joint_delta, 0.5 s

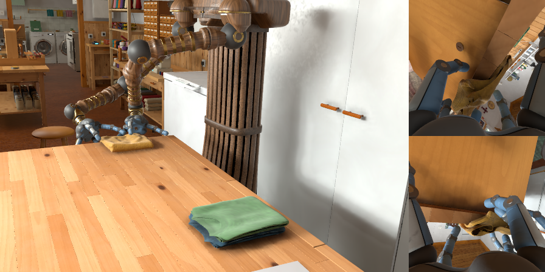R joints 33 45 -76 66 108 -73 -149, 674 43 824, -24 86 -44, -88 0 47, 195, tips 0 -151 152, 37 0 179, 0 120 173, -79 0 179. L joints -12 84 -139 96 78 -106 76, 523 90 834, 35 82 -46, -83 50 26, 195, tips 0 151 152, 37 0 179, 0 -121 173, -79 0 179. Torso joints 372. Base. Camera 1270 1852 1440, -52 -81 -28, -84 53 3

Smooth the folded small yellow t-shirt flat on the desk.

R500500500499500500499500t500500500i500500500m500500500r500500500 L503514500513508500501500i500500501m500500500r500500500 B500500500
